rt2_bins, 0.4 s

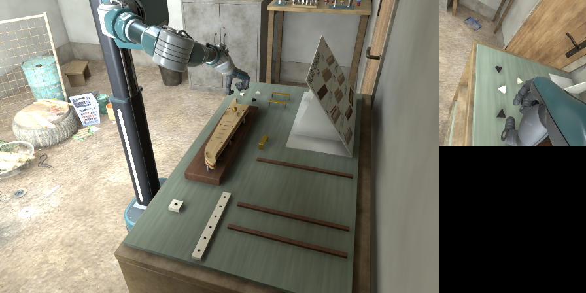R 411 60 52, -1 0 -100, 52 86 -1, 13, tips 18 27 106, 17 67 108, 6 43 74, -10 40 66, -21 39 59. Base. Camera 810 -1137 700, -31 75 -59, 94 35 -4

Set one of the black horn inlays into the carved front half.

0 128 126 126 128 128 133 221 128 128 128 128 128 128 128 128 128 128 128 128 128 128 128 128 128 128
